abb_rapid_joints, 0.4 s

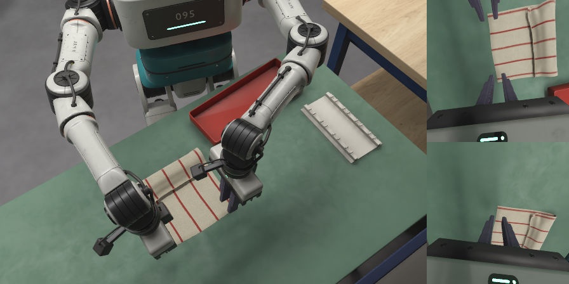R joints 100 12 -101 33 -70 93 -87, 629 -166 915, -4 11 -99, -95 -31 1, 22. L joints 97 3 -89 51 98 -89 -23, 577 -7 914, 3 -12 -99, -95 -31 1, 22. Torso joints 278. Camera 922 -88 1763, -52 9 -85, 24 97 -5
T_ROB_R: MoveAbsJ [99.9,11.6,-101.2,33.2,-70.0,93.1,-86.9], vmax, fine, tool0;
T_ROB_R: g_MoveTo 22.3;
T_ROB_L: MoveAbsJ [97.2,2.6,-89.3,51.2,98.2,-89.0,-22.8], vmax, fine, tool0;
T_ROB_L: g_MoveTo 22.1;
Set_torso [277.9];

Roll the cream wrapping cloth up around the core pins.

T_ROB_R: MoveAbsJ [99.8,12.2,-101.2,34.3,-70.1,92.4,-86.5], vmax, fine, tool0;
T_ROB_L: MoveAbsJ [97.1,2.9,-89.4,51.7,98.0,-88.8,-22.5], vmax, fine, tool0;
